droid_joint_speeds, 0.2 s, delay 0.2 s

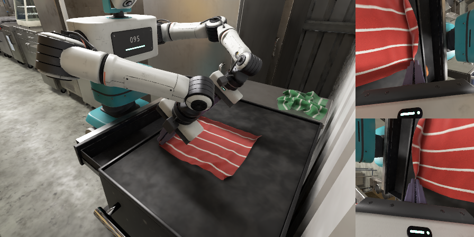R joints 102 25 -117 68 -46 99 -52, 432 -170 989, -56 11 -82, 83 0 -56, 3. L joints 99 10 -113 59 -43 97 -45, 434 58 989, -56 -10 -82, -83 0 56, 3. Torso joints 401. Base. Camera 780 -538 1382, -52 67 -53, 79 61 0

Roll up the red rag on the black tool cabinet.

[-0.16, -0.26, 0.00, -0.60, 0.00, 0.27, -0.22, 0.96, -0.20, -0.36, -0.03, -0.87, -0.04, 0.39, -0.34, 0.96, 0.001, 0.000, 0.000, 0.00]
